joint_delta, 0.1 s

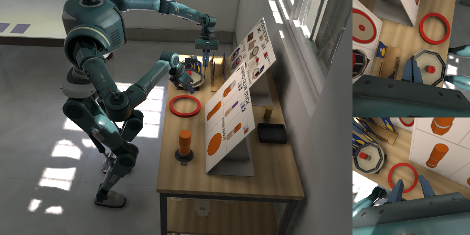R joints 65 60 -65 123 -110 73 23, 455 -181 160, 38 28 -88, 61 -79 1, 43. L joints 73 30 -73 79 -84 74 -47, 537 67 125, -1 -49 -87, -100 1 1, 2. Torso joints 388. Base. Camera 443 -1404 1087, -2 74 -67, 100 4 2

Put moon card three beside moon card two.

L491519503535498488505498 B500500500
